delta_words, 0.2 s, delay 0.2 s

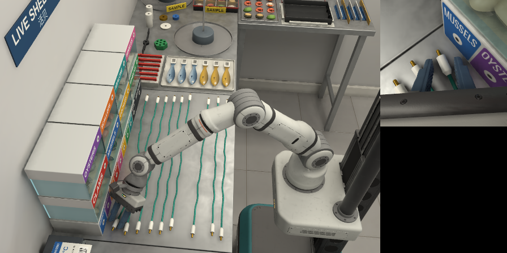R -236 1164 652, -41 77 -49, -77 -1 63, 32. Base. Camera 1181, 1 73 68, 100 -1 0

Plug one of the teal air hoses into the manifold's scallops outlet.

R left 1 down 1 near 2 tipaway 0 close 32 B500500500
